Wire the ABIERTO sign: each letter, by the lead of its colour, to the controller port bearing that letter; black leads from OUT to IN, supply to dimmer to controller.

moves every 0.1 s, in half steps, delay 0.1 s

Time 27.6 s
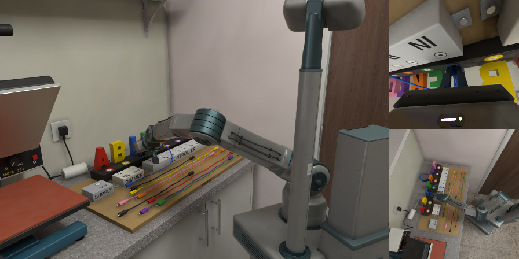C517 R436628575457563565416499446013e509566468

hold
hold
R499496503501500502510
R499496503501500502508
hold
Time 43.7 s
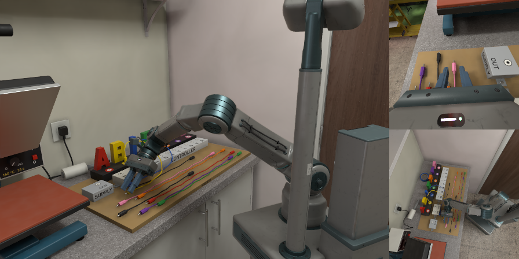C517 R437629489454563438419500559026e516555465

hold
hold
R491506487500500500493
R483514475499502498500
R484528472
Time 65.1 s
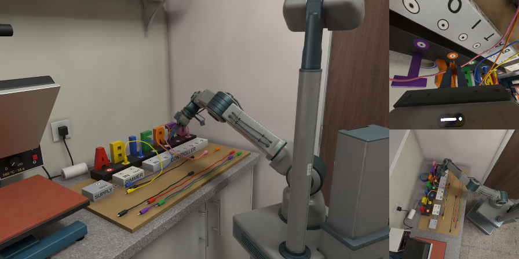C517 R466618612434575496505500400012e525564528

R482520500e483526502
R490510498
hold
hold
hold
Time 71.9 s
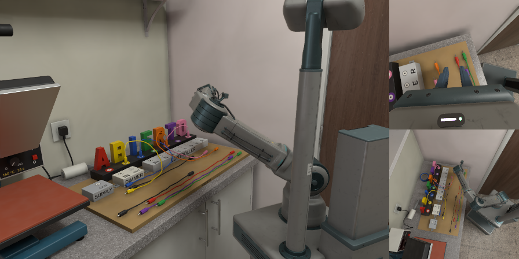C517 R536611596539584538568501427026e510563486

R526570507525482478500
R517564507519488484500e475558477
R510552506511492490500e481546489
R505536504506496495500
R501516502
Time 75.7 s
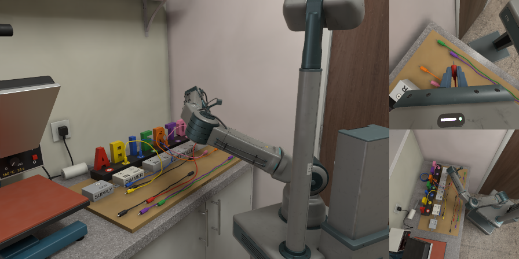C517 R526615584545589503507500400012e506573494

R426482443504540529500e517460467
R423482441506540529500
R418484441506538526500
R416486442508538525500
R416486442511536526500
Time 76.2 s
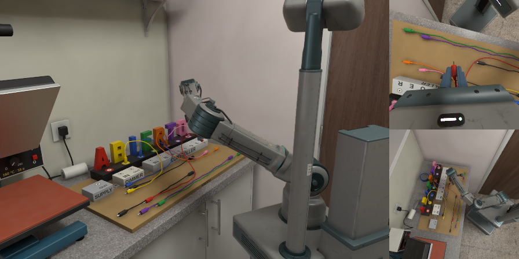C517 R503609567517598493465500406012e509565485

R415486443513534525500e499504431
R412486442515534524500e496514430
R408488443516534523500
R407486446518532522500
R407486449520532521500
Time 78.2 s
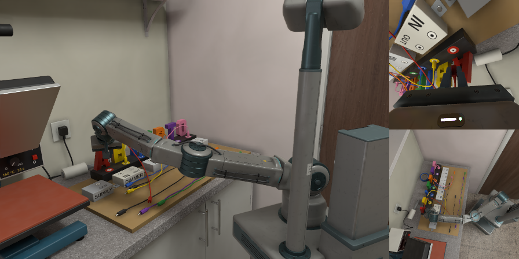C517 R409616540480578560405499469012e499593469

R501526502e503504489
R503512501
hold
hold
hold
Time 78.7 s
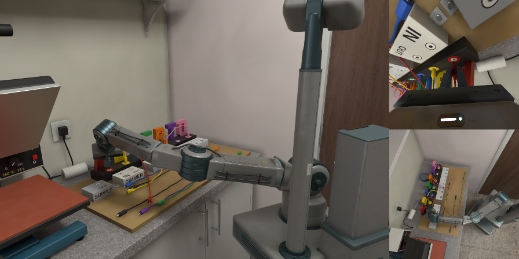C517 R409624540480578560405499469012e499594467

hold
R498502501502500499500
R498504501
R498508501e504496498
R500510500e504492495
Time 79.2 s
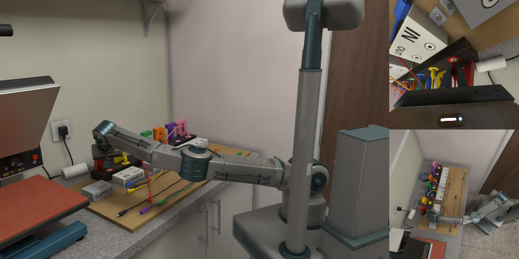C517 R409625540480577561405500469012e499595467

R500512500e503496496
R500516500e504500494
R501516502500500500500
R501510502
hold
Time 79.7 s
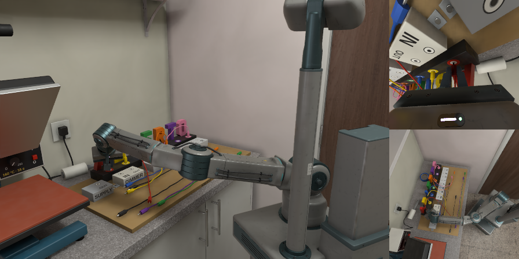C517 R409626540479576561405499469012e499593466

hold
R501514502
R501524502497500499500
R501530502496500497500e500500504
R501538502494500496500e497500511
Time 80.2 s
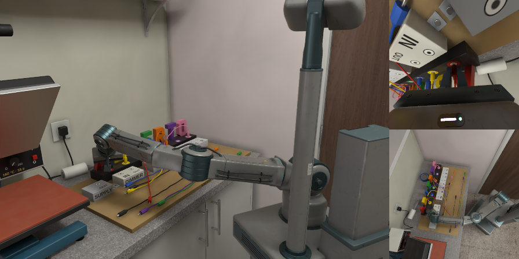C517 R409628540479576561405498469012e499594465

R501540502e499502507
R501536502e496502509
R501538502493502495500
R501536502
R501524502494502496500
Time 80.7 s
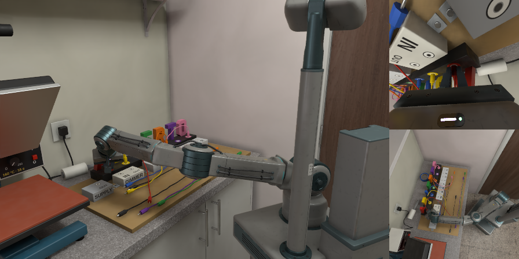C517 R409629540479576561405498469012e500592466

R501512502496500497500
R499504503498500496500
R499498503
R499496503
R501496502500500500500
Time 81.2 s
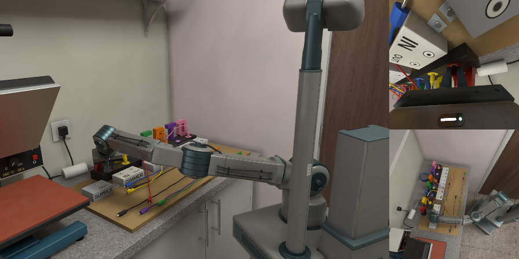C517 R409629540480577560405500469012e500592466

hold
hold
R500498500500500500500
hold
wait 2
R502498499500500500510
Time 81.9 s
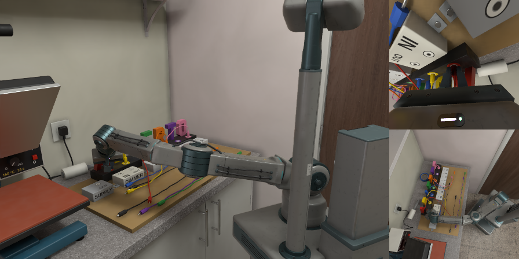C517 R409629540480578560405500469012e500592467

R502498499500500500508
hold
R500502500
R500502500
R506486490501500502500
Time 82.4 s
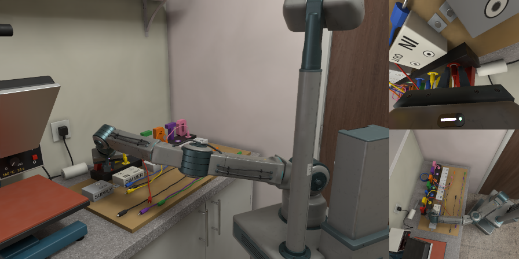C517 R409629540480577560405500469020e500592467

R513464478501502502500
R525444456496504500500
R539434440490506498500
R553434428484510495500
R562440423478516493500
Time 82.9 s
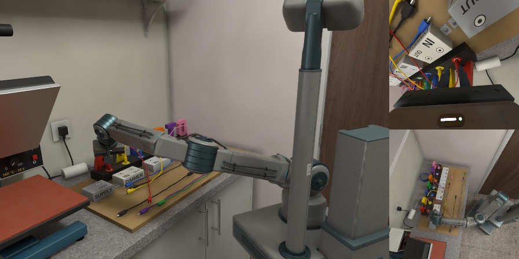C517 R414618531481579558404498471020e503584458

R567452428471520492500
R569460429465522493500
R568468431461524493500
R563476434457526495500
R559484439456528498500
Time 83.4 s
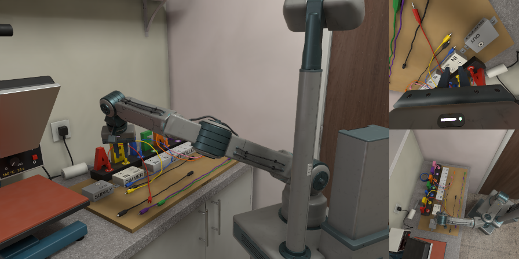C517 R431605511495593536401499489020e511570451

R553490441454528499503
R549494446453528501500
R545500448453528504500
R542504450454528508500
R539508453455528509500
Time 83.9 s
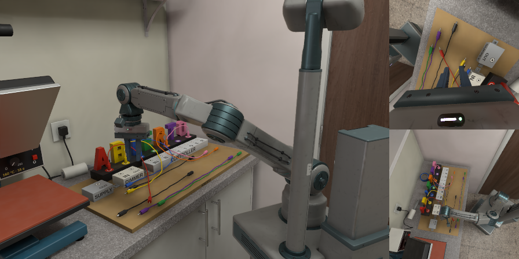C517 R446603494497600491402499517023e519558450

R535514455454528512500
R532520457455528514503
R528530459456528516500
R527540460458528519500
R523552466461526520500
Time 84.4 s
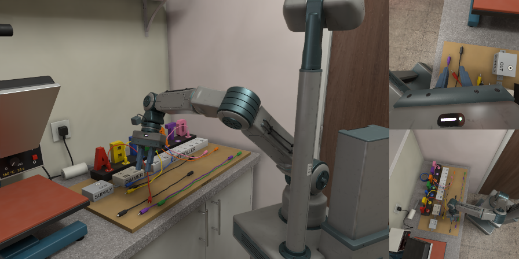C517 R455609482478586455410500543026e530547448

R518562469465524520500
R509568478472520516500
R506568486480516513500
R504556494487510509500
R501542497492506506500
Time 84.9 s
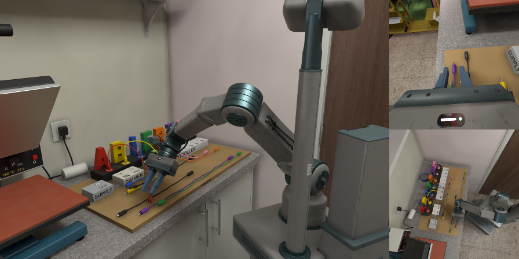C517 R458626476455567440420500560026e532545448

R499522498496504505500
R500508500
hold
hold
hold
R493506486502496499493
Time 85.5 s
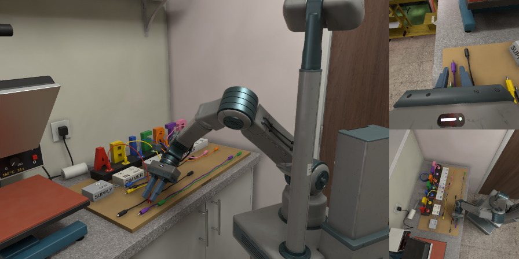C517 R458630475452564440421500562026e529547448

R485514474502494499500
R485526474
R489532483499498498500
R495530491
R498522496
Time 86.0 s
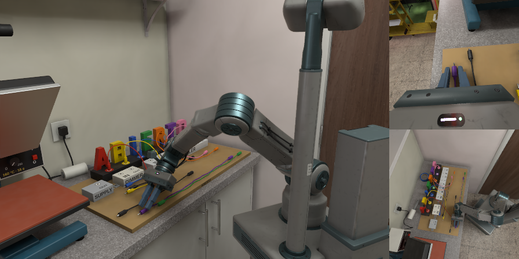C517 R455635471455565439420500559019e527551446

R500512500
hold
R500502500
R502500499500500500481
hold
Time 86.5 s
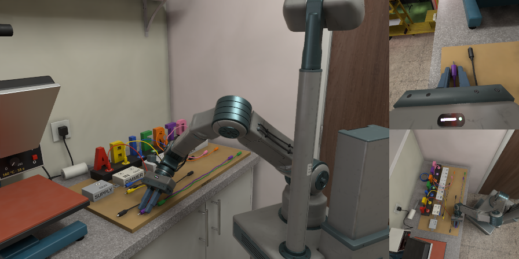C517 R455638470455565438420500559018e525553446

hold
hold
hold
hold
R501478502502494499500
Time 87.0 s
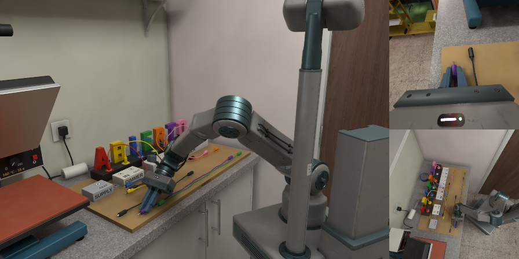C517 R455638470455565438420500559013e525553446

R505454504504488498500
R510438515509474495500
R515438524514460493500
R519448537518452491500
R524456544521450492500
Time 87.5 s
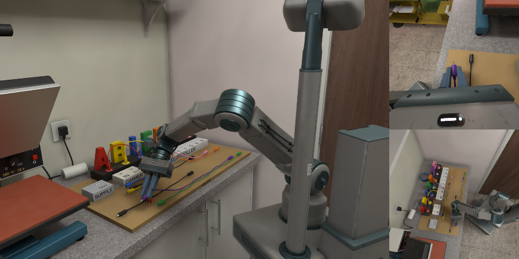C517 R457627473469570436410500543013e527549449

R525464550521450494500
R527468553522450495500
R527472562524452499500
R530474568525454501500
R531476574526454502500
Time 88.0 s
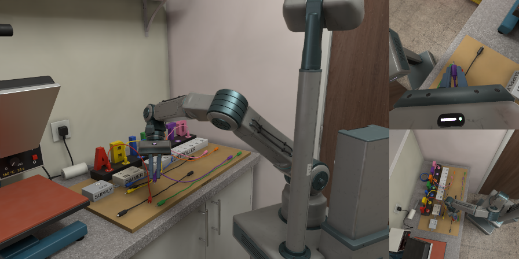C517 R465616489503585448400499493013e523550456

R532480580525454505500
R533480586526458507500
R533480591525460510500
R533482595524460512500
R532484598524460512500
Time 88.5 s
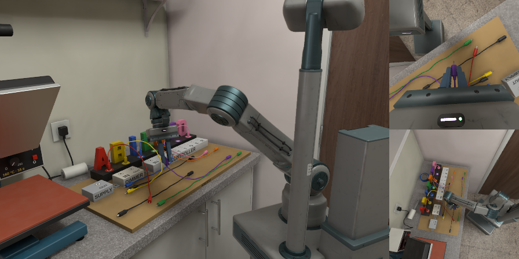C517 R473611512513595473411499454013e523548461

R533484600523462515500
R532484603522464516500
R531484605520466517500
R529486606521466519500
R528486607520468521500
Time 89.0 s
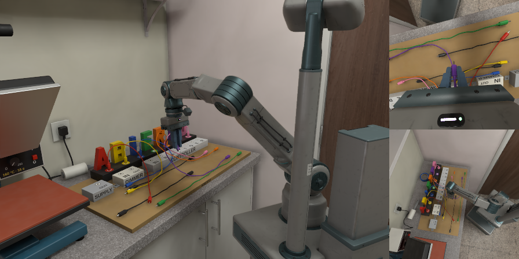C517 R481607537505600494429499429013e528542468

R526486608518468522500
R525486611515468521500
R521486611515470524500
R517486613513470525500
R514486612511470526500
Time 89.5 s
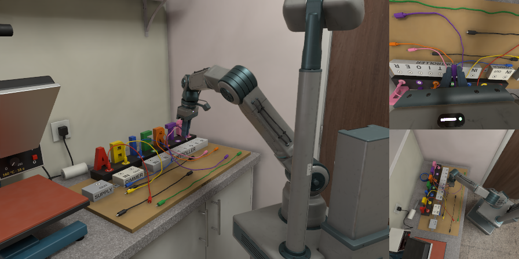C517 R488603570481598509456499410013e534536482

R509486614509472527500
R502486614509474527500
R491486615507474528500
R482488615506476529500e493550609
R471492616506478529500e483574612
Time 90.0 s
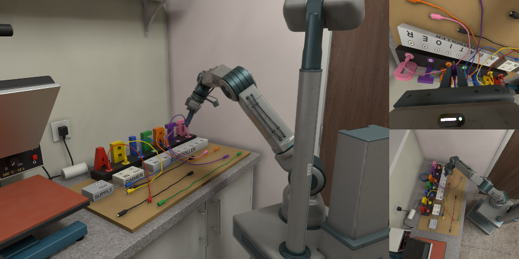C517 R488599601455589508480499402013e537539508

R458502611506480529500e485590616
R452524599502484526500e488602614
R451548585500488522500e498604602
R461570556499492516500e501582567
R478580527501496511500e486558530
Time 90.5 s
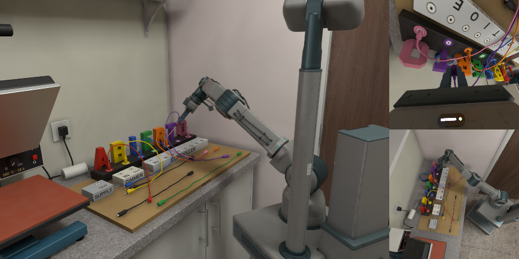C517 R478605628436577503496500400013e534563538

R488574508e476542506
R494562501
R497544499
R501528497
hold
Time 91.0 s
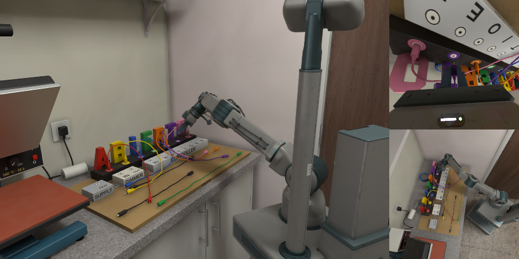C517 R476621630434575503496500400013e530574542

R500504500
hold
hold
hold
R500504500
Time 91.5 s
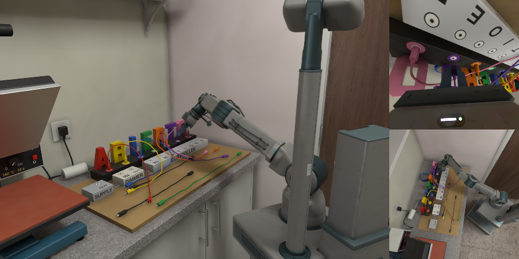C517 R476622630434575503496500400013e530574542

R498510501497500499500
R498514501
R501512502
R502514499
R500516500
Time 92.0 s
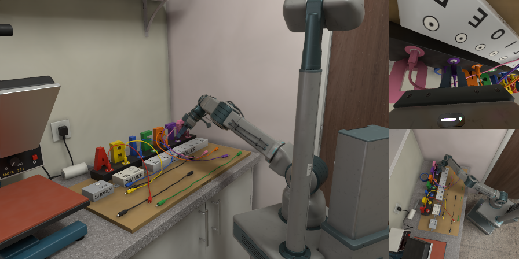C517 R476625630434575502496499400013e530576543

R500512500
hold
hold
R500518500
R500526500
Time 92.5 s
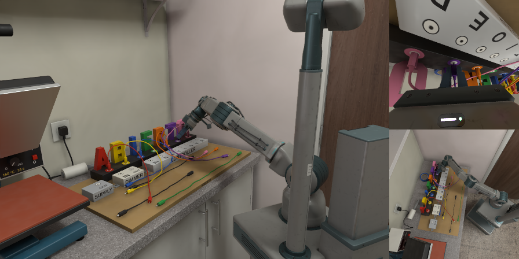C517 R476626630434575502496499400013e530576542

R500530500500500496500
R500536500
R500540500498500492500
R502536499
hold
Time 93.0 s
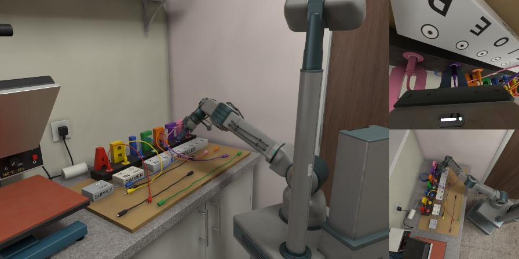C517 R476628630433574503496501400013e529577542

hold
R500524500
R500512500497498495500
R500504500496500497500
R498498501497500499500
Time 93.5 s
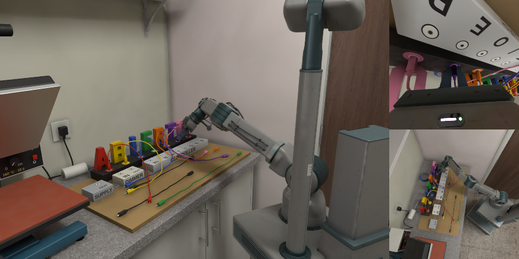C517 R476628630434575502497500400013e529577542

R500496500
hold
R500496500
hold
R500496500500500500510
R500496500501500502508
hold
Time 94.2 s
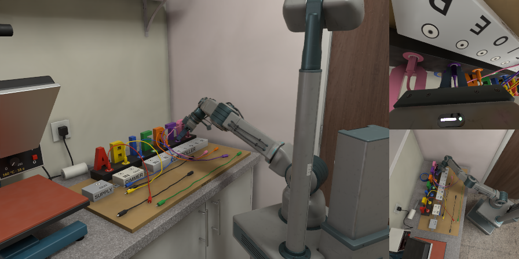C517 R476628630434575501497499400018e529577543

hold
R502498499
R516482496
R533460490501504497500
R552442474501510493500
